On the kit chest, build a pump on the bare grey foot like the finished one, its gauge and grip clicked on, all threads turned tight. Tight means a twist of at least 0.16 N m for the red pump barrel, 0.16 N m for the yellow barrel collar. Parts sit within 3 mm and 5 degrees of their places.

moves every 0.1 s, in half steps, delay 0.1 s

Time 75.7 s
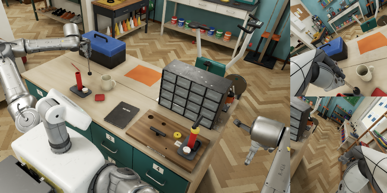C539 R614665375500600500581500558104t509490633i525612635m507613635r489613631e553629284 L415671556501600504483504402000t518455635i526443636m507446635r489456565e338632474

L411486544502492501500e480510487
L418490540502492501500
L429496535502494501500
L439504529502494501500
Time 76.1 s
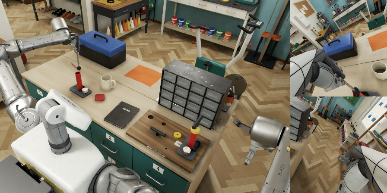C539 R614664375500600500581500558104t509490633i525612635m507613635r489613631e553629285 L397669565501600504488504401000t518455635i526443636m507446635r489456565e334634472

L452510522502494501500
L467512514502496501500
L477512508502496501500
L486510504
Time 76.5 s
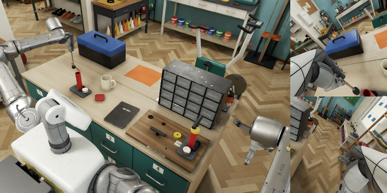C539 R614664375500600500581500558104t509490633i525612635m507613635r489613631e553629285 L389672569500600505492505400000t518455635i526443636m507446635r489456565e332636471

L493506501
hold
L499500497
hold
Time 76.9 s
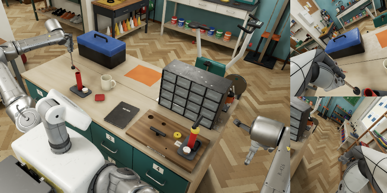C539 R614665375500600500581500558104t509490633i525612635m507613635r489613631e553629285 L388673570500600505492505400000t518455635i526443636m507446635r489456565e332636471

hold
hold
hold
hold
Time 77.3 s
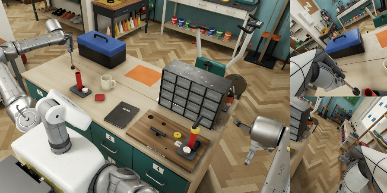C539 R614665375500600500581500558104t509490633i525612635m507613635r489613631e553629285 L388673570500600505492505400000t518455635i526443636m507446635r489456565e332636471

L499496497
hold
hold
L499498497
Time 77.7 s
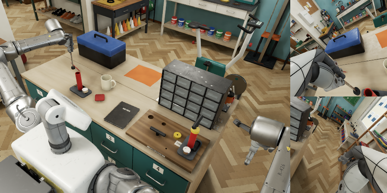C539 R614665375500600500581500558104t509490633i525612635m507613635r489613631e553629285 L389673570500600505492505400000t518455634i526443636m507446635r489456565e332636471

hold
L499498497
L503500495
L506502492
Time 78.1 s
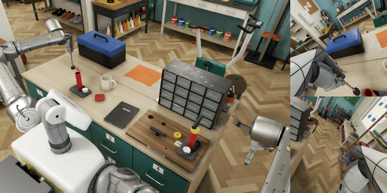C539 R614665375500600500581500558104t509490633i525612635m507613635r489613631e553629285 L389673569500600505492505400000t518455634i526443636m507446635r489456565e332636471

L509504491
L515506490
L521510486
L522512484
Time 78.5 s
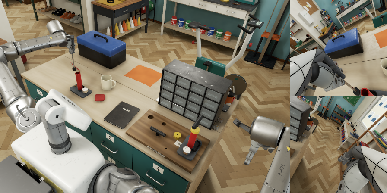C539 R614664375500600500581500558104t509490633i525612635m507613635r489613631e553629285 L392675567500600505492505400000t518455634i526443636m507446635r489456565e332637471

L519510485
L515506488
L512504490
L508504493
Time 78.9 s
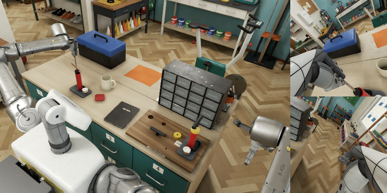C539 R614665375500600500581500558104t509490633i525612635m507613635r489613631e553629285 L396677565500600505492505400000t518455634i526443636m507446635r489456565e332637471

L505504496
L499506497
L499508497
L499506497
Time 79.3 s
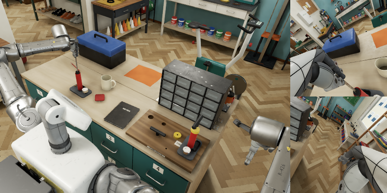C539 R614665375500600500581500558104t509490633i525612635m507613635r489613631e553629285 L397679565500600505492505400000t518455634i526443636m507446635r489456565e332637472

L498504499
L496500498
hold
hold
L495502502
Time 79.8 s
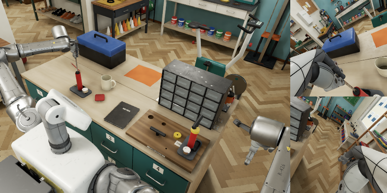C539 R614665375500600500581500558104t509490633i525612635m507613635r489613631e553629285 L397680565500600505492505400000t518455634i526443636m507446635r489456565e332637472

L493510505
L493518505
L495526502e502498501
L496542500
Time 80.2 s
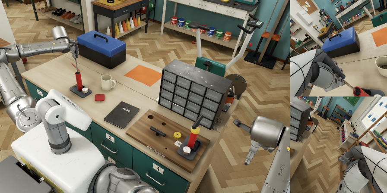C539 R614665375500600500581500558104t509490633i525612635m507613635r489613631e553629285 L396683566500600505492505400000t518455634i526443636m507446635r489456565e332638472

L498552499
L497560496
L497560496
L498560499
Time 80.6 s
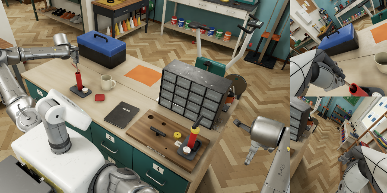C539 R614665375500600500581500558104t509490633i525612635m507613635r489613631e553629285 L396693566500600505492505400000t518455634i526443636m507446635r489456565e332639472

L498556499
L499546497
L499536497
L499528497
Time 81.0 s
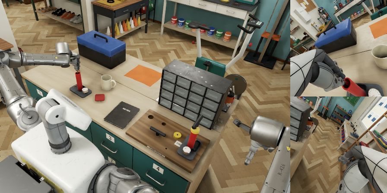C539 R614665375500600500581500558104t509490633i525612635m507613635r489613631e553629285 L396707566500600505492505400000t518455634i526443636m507446635r489456565e332642474

L499520497
L499510497
hold
hold
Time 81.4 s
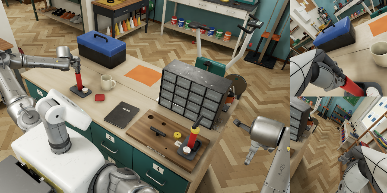C539 R614664374500600500581500558104t509490633i525612635m507613635r489613631e553629285 L396710566500600505492505400000t518455634i526443636m507446635r489456565e332643474

hold
Lt500497499i499502499m500500499
Lt499504500i500496500m500494501r500500503
Lt498511500i501490500m500487501r500501506
Lt498513500i500488500m500485501r500501506
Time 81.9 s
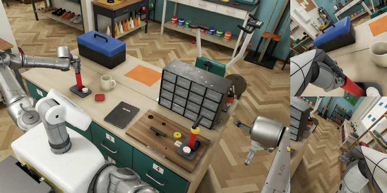C539 R614665375500600500581500558104t509490633i525612635m507613635r489613631e553629285 L396710566500600505492505400001t517458634i526439636m506442634r489456567e332643474

Li499489500m500486501
Li499493499m500490501
Li499496499m501493501r500500501
Lt500501500m501497500
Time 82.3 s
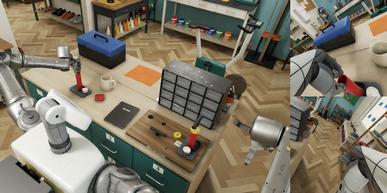C539 R614665375500600500581500558104t509490633i525612635m507613635r489613631e553629285 L396711566500600505492505400024t516468634i526428635m507427636r489457571e332643474

L498488499t499504500i500499500
L498472499m500501500
L499448497t499505500i500498501m500499500
L499422497t499507500i500495501m499496500e502478492
